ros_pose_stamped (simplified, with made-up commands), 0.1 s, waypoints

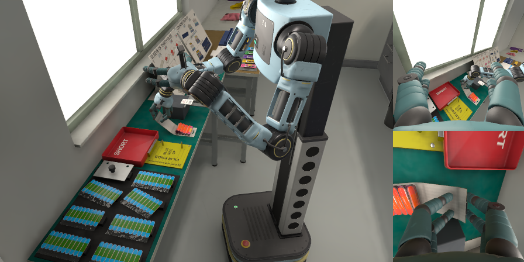R 515 -201 874, 29 -10 -95, 90 -30 30, 19, tips 19 -17 131, 19 18 132, -19 18 131, -19 -17 131. L 452 146 1280, 42 -90 -12, -90 -43 7, 112, tips 19 66 131, 19 -66 131, -19 -66 131, -19 66 131. Base. Camera 444 999 1675, -7 -80 -60, -99 11 -3
right_pose: {position: {x: 0.5147, y: -0.2012, z: 0.8744}, orientation: {x: 0.802, y: 0.578, z: 0.089, w: 0.124}}
right_gripper: {position: 0.0186}
right_thumb: {thumb_x: 0.0186, thumb_y: -0.0170, thumb_z: 0.1313}
right_index: {index_x: 0.0186, index_y: 0.0178, index_z: 0.1316}
right_middle: {middle_x: -0.0186, middle_y: 0.0176, middle_z: 0.1315}
right_ring: {ring_x: -0.0186, ring_y: -0.0166, ring_z: 0.1312}
left_pose: {position: {x: 0.4515, y: 0.1458, z: 1.2803}, orientation: {x: 0.645, y: -0.380, z: 0.545, w: 0.378}}
left_gripper: {position: 0.1117}
left_thumb: {thumb_x: 0.0186, thumb_y: 0.0661, thumb_z: 0.1310}
left_index: {index_x: 0.0186, index_y: -0.0661, index_z: 0.1310}
left_middle: {middle_x: -0.0186, middle_y: -0.0661, middle_z: 0.1310}
left_ring: {ring_x: -0.0186, ring_y: 0.0662, ring_z: 0.1310}
base: {forward: 0.0000, left: 0.0000, turn_left: 0.000}

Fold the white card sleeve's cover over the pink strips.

right_pose: {position: {x: 0.5065, y: -0.1985, z: 0.8797}, orientation: {x: 0.785, y: 0.565, z: 0.150, w: 0.204}}
right_gripper: {position: 0.0170}
right_thumb: {thumb_x: 0.0187, thumb_y: -0.0170, thumb_z: 0.1310}
right_index: {index_x: 0.0186, index_y: 0.0163, index_z: 0.1315}
right_middle: {middle_x: -0.0186, middle_y: 0.0165, middle_z: 0.1315}
right_ring: {ring_x: -0.0186, ring_y: -0.0166, ring_z: 0.1313}
left_pose: {position: {x: 0.4512, y: 0.1462, z: 1.2803}, orientation: {x: 0.645, y: -0.380, z: 0.545, w: 0.378}}
